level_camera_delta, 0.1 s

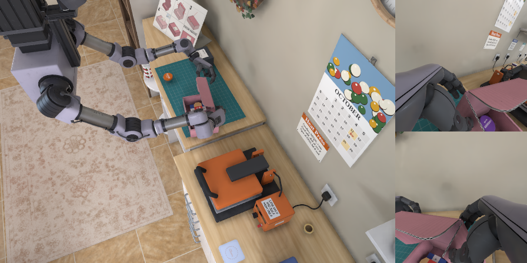R 42 1305 988, -25 62 74, 94 -2 34, 44, tips 14 17 124, 23 77 125, 5 76 125, -11 40 66, -27 38 60. L 9 1304 1188, 0 62 -78, -100 2 2, 44, tips 13 -17 125, 23 -77 125, 5 -77 125, -11 -40 66, -27 -38 59. Base. Camera 1497, -2 83 55, 100 3 0

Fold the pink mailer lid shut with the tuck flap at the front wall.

R479506500501500493501t502500500i500500500m500500500r500500500l500500500 L480507492501500492499t503500500i500500500m500500500r500500500l500500500 B500500500
